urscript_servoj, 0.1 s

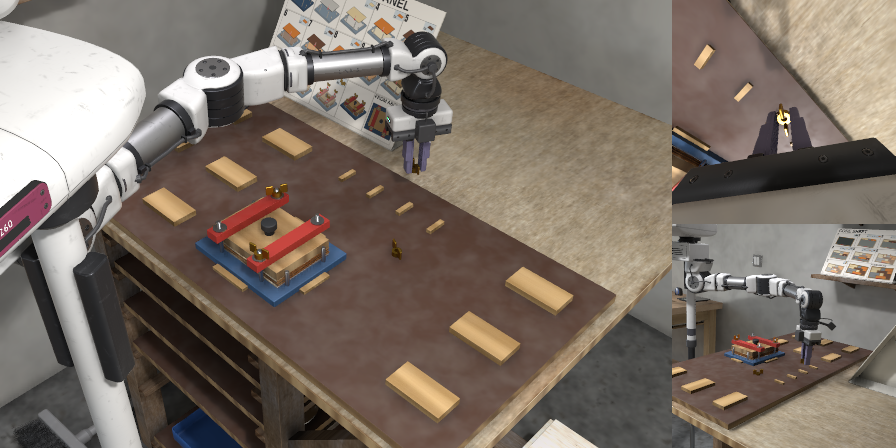R joints 4 95 95 50 -97 -89 -91, 835 -332 966, 0 0 -100, 60 -80 0, 17. Torso joints 687. Base. Camera -378 -644 1837, 72 28 -63, 36 -93 0
servoj([0.0755, 1.6494, 1.6642, 0.8705, -1.6932, -1.5546, -1.5815])
rq_move(216)
set_torso([0.687])
set_base([0.000, 0.000, 0.0000])

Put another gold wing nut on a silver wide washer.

servoj([0.0088, 1.7126, 1.6079, 0.9963, -1.7125, -1.6205, -1.6230])
rq_move(255)
